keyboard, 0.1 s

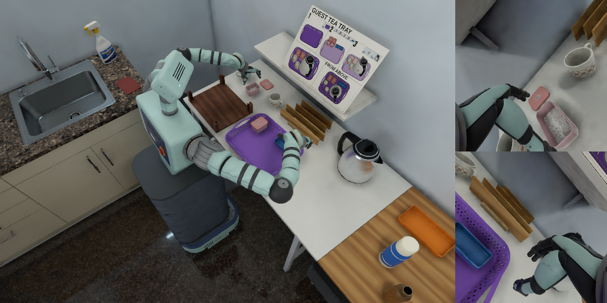R 274 1195 805, 0 100 0, 81 0 58, 47, tips 12 9 104, 18 69 105, 4 69 105. L 55 1216 1334, 0 100 -1, -87 -1 -50, 81, tips 13 15 100, 18 -94 102, 3 -95 102. Base. Camera 1318, -6 83 56, 100 8 0

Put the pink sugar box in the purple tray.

L> d1
